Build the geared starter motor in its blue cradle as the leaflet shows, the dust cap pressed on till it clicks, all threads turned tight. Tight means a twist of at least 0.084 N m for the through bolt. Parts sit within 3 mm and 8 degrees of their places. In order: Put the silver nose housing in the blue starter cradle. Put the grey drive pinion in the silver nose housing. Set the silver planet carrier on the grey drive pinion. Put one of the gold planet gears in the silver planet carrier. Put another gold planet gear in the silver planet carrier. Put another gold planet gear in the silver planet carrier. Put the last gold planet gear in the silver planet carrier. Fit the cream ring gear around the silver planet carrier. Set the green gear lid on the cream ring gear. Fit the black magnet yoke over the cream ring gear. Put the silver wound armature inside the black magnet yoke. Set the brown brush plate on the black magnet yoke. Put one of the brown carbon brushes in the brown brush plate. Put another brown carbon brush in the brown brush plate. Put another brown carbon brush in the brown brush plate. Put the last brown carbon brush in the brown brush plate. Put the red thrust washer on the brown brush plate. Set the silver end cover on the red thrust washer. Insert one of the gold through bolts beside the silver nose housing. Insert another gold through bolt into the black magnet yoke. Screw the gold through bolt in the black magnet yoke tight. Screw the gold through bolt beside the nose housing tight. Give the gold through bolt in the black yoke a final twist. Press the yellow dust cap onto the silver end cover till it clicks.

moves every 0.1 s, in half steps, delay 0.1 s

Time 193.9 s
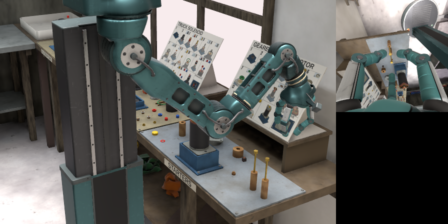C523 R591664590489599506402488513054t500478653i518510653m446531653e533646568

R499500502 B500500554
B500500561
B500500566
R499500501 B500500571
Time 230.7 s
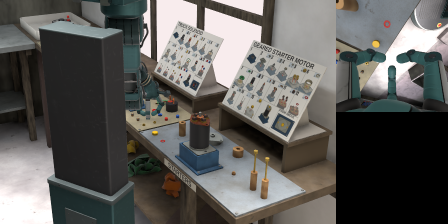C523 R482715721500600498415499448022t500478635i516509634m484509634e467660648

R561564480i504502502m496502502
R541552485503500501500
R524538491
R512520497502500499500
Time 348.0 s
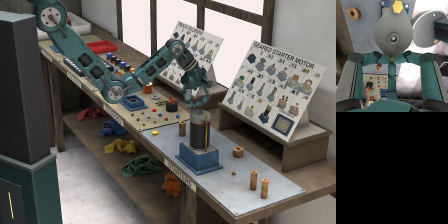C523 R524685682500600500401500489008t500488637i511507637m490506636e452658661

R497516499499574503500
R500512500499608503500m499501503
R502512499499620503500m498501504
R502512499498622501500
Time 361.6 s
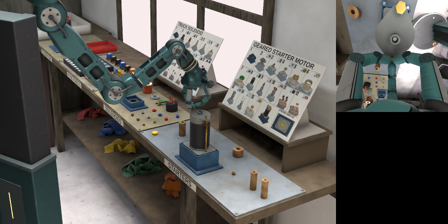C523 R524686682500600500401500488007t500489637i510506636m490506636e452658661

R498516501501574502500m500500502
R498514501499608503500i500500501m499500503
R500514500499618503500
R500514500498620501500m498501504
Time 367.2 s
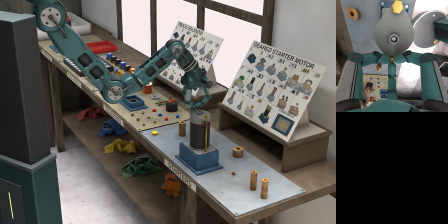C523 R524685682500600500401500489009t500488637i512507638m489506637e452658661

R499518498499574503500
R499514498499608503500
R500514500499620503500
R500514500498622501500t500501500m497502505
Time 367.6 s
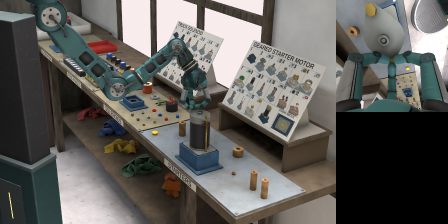C523 R524686682500600501410500543007t500488637i511506637m491505634e453657665

R502514499498622501500i499499500
R501506497m497502506
R501494497496474502500m496502507
R502492499496406502500
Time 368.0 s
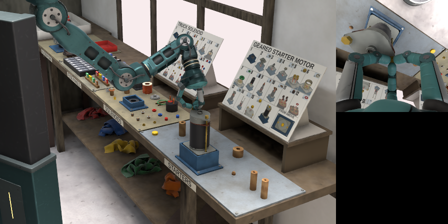C523 R524686682500600501449499586007t500488637i511506637m491505635e459650670

R499496498498386501500i499499499
R499500498500382500500m496502503
R499504498500382500500
R500504500501410497500m498501501
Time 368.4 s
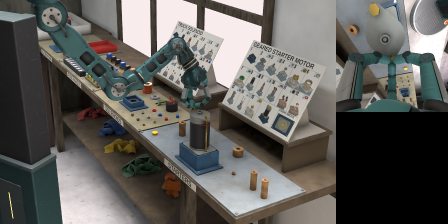C523 R524685682499600500402499518008t500488637i510506636m489507639e453656665

R500502500501456497500
Rm500500499
R500500500m502499498
Rm502499497
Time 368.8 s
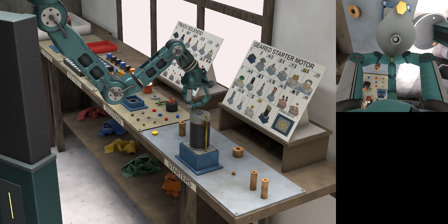C523 R525685682500600500401500487008t500488637i510506636m488507639e451659661

R500506500
R499516498
R499518498501528502500m502499499
R499516498499574503500i501501502
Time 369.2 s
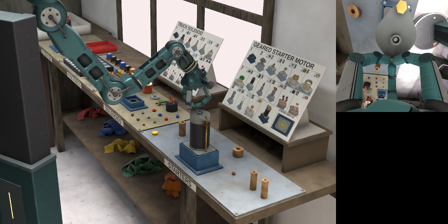C523 R524686682501600501400501490007t500488636i509505634m488507637e451659661

R500516500499606503500i502501503
R500514500499618503500
R500514500499620503500i503502504m503498500
R500514500498622501500
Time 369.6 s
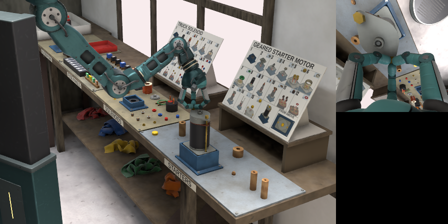C523 R524686682500600501422499563007t500488636i509505634m488507636e454655666

R502508499498568501500i504502505
R502496499496472502500m503498499
R499492498498406501500i504502505
R498498496500384500500
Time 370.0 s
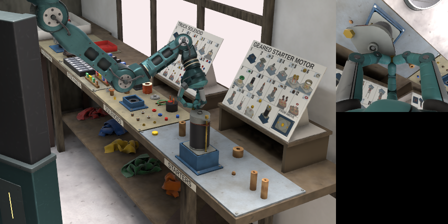C523 R525685682500600500434500575007t500488637i510506637m490506637e458651670

R498500496500382500500m501500500
R498502496500382500500m499501501
R502506499501408497500i501500500
R503516501501456497500i498499498m499501500
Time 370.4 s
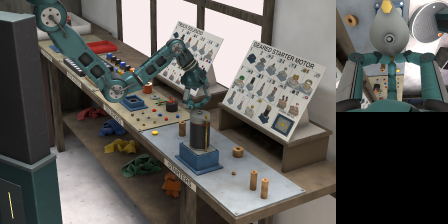C523 R524685681499600500400499499008t500489637i512507639m491505636e452658663

R501520502500516500500
R498518501501574502500t500498501i498499498m499501501
R498516501499608503500
R500516500499618503500t500497503m498501503
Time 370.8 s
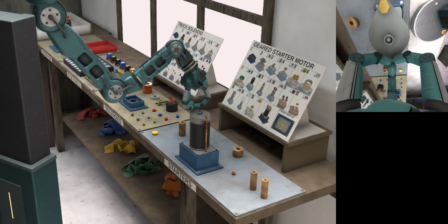C523 R524686682501600501403500523005t500490634i511506637m491505634e452658663

R502514499499622503500t500497504m497502504
R502514499499622503500t500497505m497502505
R502508499498568501500t500496505
R502496499496474502500t500496506m496502506
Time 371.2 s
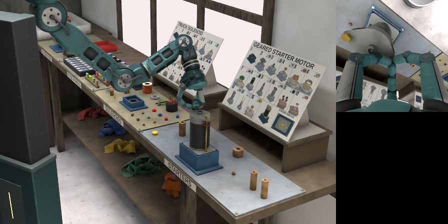C523 R524686682500600501452499588005t500490634i511506637m491505634e459651670

R502494499498408501500t500495505
R501498497499386498500t500496504
R499502498499382498500t500498502m497502502
R497502499500382500500t500502498m498501501
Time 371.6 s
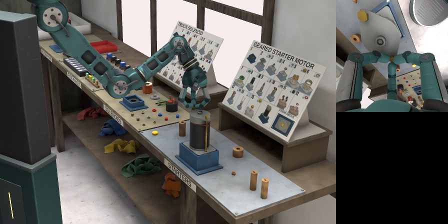C523 R524685682500600500408499540009t500485640i510506637m489506638e454655666

R499508498500410500500t500503497
R502516499501456497500m500500499
R502518499500516500500m502499498
R500512500501574502500
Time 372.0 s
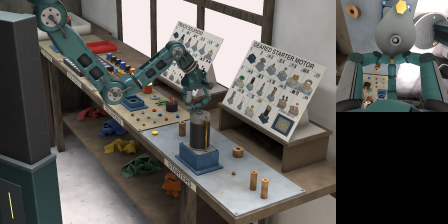C523 R524687681500600500400500490010t500488637i510506636m487508639e451659661

R498506501500608500500t500501499m503498497
R500504500497618499500m503498498
R502504499498622501500t500502499m504498498
R502502499500622500500
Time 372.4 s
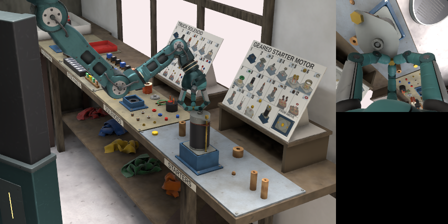C523 R524688682500600501422499562010t500487636i511506637m488507637e454656666

R501496497497568499500
R496490496498474501500i496498497
R496486496501408502500i495497497m502499499
R496490497500386500500i495497497
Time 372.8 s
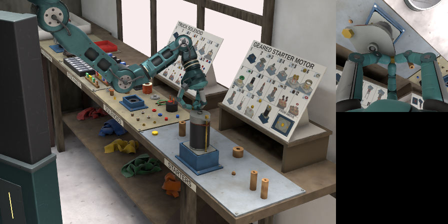C523 R525686682500600501433499575009t500488637i512507637m490506636e458651670

R498498496499384498500
R501500497500384500500
R503506496500410500500i501501500
R503514496501456497500t500499500i502501501m503498497
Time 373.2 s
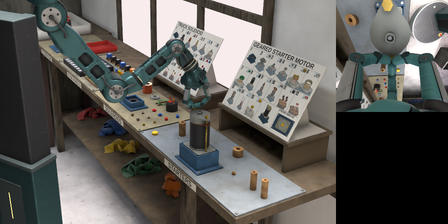C523 R524686682499600500400499499006t500489636i508505635m489506637e452658663

R500518496500516500500t500499501
R500516496499574503500t500498502i502501502
R501516497500608504500
R501516497499620503500t500498503i503502503
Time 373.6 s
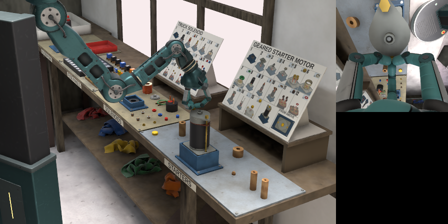C523 R524686682500600500403500522006t500490634i509505634m489507636e452658663

R501516497499622503500t500497504i503502504m504497498
R501516497499622503500
R501508497498568501500i504502505m505497498
R501496497498474501500t500496505
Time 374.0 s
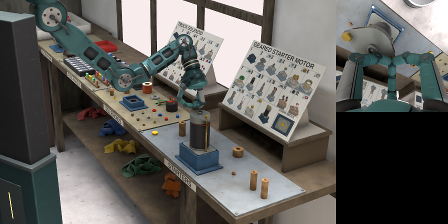C523 R524686682500600501452499588006t500490635i509505635m489506637e459650670

R499494498498408501500i504502505
R497498495498386501500t500496503
R497502495499382498500t500499500m499501501
R499502498501382497500t500502498i501501500m497502501
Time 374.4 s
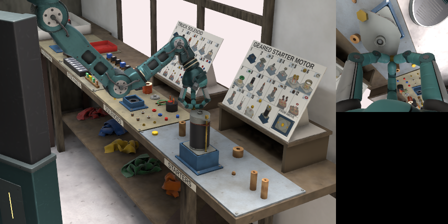C523 R524685682499600500408499540007t500486639i512507639m493504635e454655667

R503500501501408497500i499499498m497502502
R503498501500456500500i498499497
R500500500t500501499
R500500500500500500500
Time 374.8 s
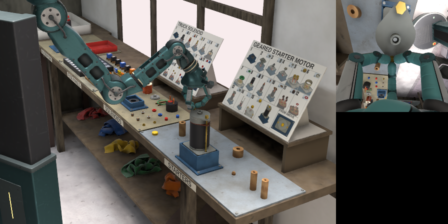C523 R525685682500600500401500487008t500488637i511506637m490506636e452658661

hold
R497506499
R497516499
R500518500500526500500
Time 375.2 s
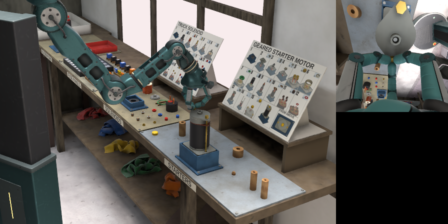C523 R524686682500600500401500488007t500489636i511506637m490506636e451659661

R500518500499574503500
R500516500499608503500t500499502
R500516500499618503500t500498503
R502516499499620503500m498501503
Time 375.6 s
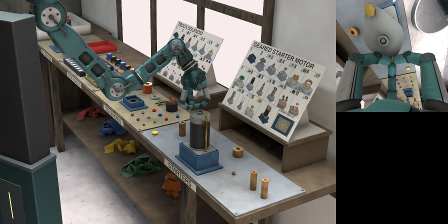C523 R524686682501600501410500544006t500490634i511506636m491505635e453657665

R502516499499622503500
R502508499498568501500t500497504i499499500m498501504
R502496499496472502500t500497505
R502492499498406501500t500496505
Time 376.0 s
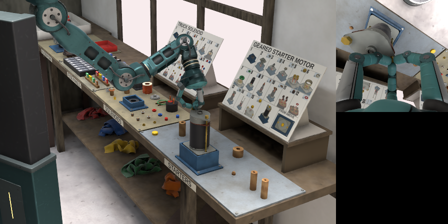C523 R524686682501600501449500586006t500489635i511506637m491505636e459650670

R501498497500384500500m498501502
R498502496500380500500t500499501m499500500
R499500498500382500500t500501498m501500499
R502498499499410498500t500502497m502499498
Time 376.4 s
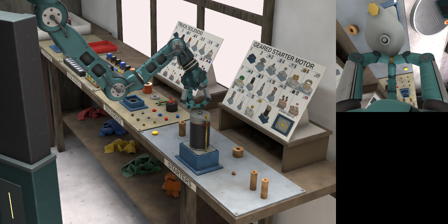C523 R524686682499600500402499518009t500486639i510506637m488507638e453657664

R502500499501456497500m502499498
Rm502499498
Rm502499497
Rm503498497
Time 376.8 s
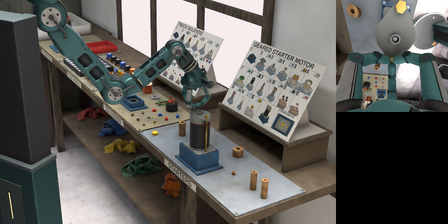C523 R524686682500600500401500487008t500488637i510506637m488507638e451659661

Rt500495500i505503500m498501498
R500502500m496502500
hold
R501504502500502500500
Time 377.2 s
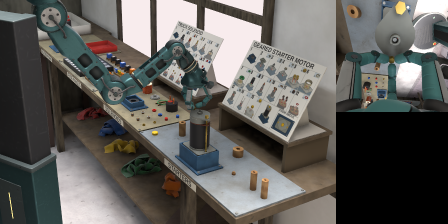C523 R524686681500600500401500488015t500484637i514508637m487507636e451659661

R500506500
R498510501
R500510500
R500506500
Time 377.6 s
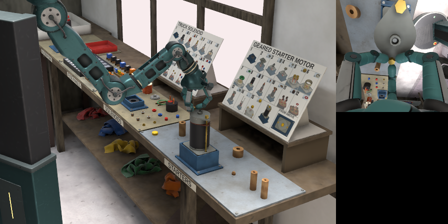C523 R524687682500600500401500489017t500483637i515509637m486508636e451659661

hold
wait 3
Rt500503500i498499500m502499500
Rt500505500i496497500m504498500
Rt500505500
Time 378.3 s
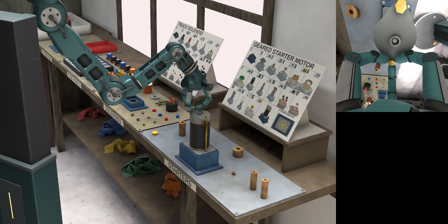C523 R524688682500600500401500489015t500485637i514508637m486508636e450659661

Rt500499500i496497500m499500500
Ri498499500
Rt500505497i494497496m507496496
Rt500510494i490494492m512493492
Rt500509495i491495492m511494493
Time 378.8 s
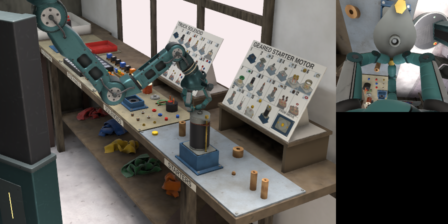C523 R524688681500600500401500489010t500486636i510506636m488507636e450659661

Rt500508494i490494491m512493491
Rm511494492
R500498500500504500500t500508495m511494492
R500498500500528500500
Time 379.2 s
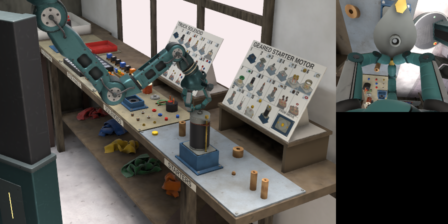C523 R524688682500600500401500489009t500487636i510506636m488507636e450659661

R500500500500552500500
R500498500500562500500
R502498499500562500500
R502500499500562500500
